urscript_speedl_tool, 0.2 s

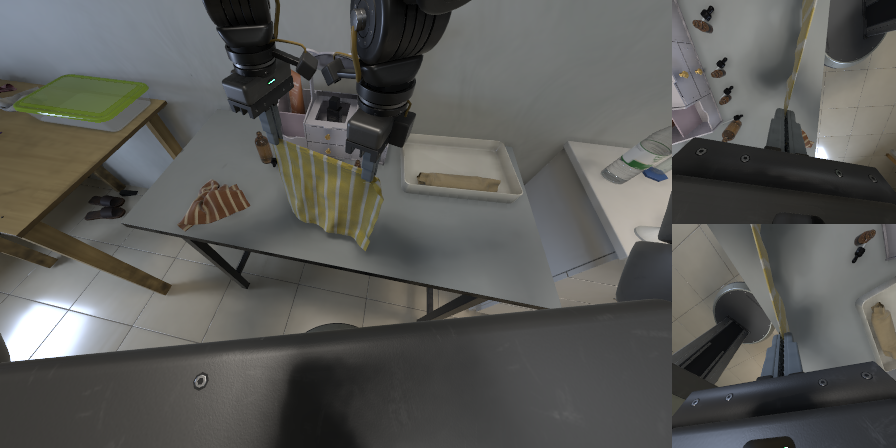R 59 283 286, 0 100 0, 48 0 88, 4. L -121 284 384, 0 100 0, -48 0 -88, 2. Base. Head -5 58. Camera 559, 0 85 53, 100 0 0

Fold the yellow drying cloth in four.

speedl(in_tool([0.005, -0.002, -0.005, 0.01, 0.03, -0.01]), a=5) # right
rq_move(255) # right
speedl(in_tool([0.010, 0.002, -0.003, -0.01, 0.02, -0.01]), a=5) # left
rq_move(255) # left
set_base([0.000, 0.000, 0.00])
set_head([0.00, 0.00])
